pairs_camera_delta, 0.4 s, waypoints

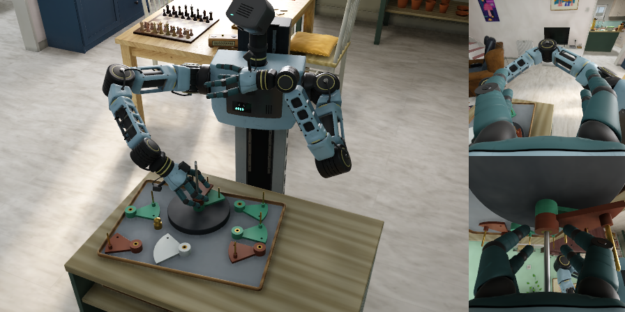R -102 118 1535, 71 58 40, 2 -59 80, 48, tips 19 -32 131, 19 32 131, -19 31 131, -19 -31 131. L -58 -230 1517, -96 -2 26, 23 -56 80, 112, tips 19 66 131, 19 -66 131, -19 -66 131, -19 66 131. Base. Camera 1889, -1 -81 -59

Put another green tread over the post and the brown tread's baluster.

R: position x=-9 y=-42 z=-30 rotation rx=+0.1 ry=+3.3 rz=+2.4 grip=-1 thumb thumb_x=+0 thumb_y=+0 thumb_z=+0 index index_x=+0 index_y=+0 index_z=+0 middle middle_x=+0 middle_y=+1 middle_z=+0 ring ring_x=+0 ring_y=-1 ring_z=+0 | L: position x=+0 y=+0 z=+0 rotation rx=-0.1 ry=+0.0 rz=+0.0
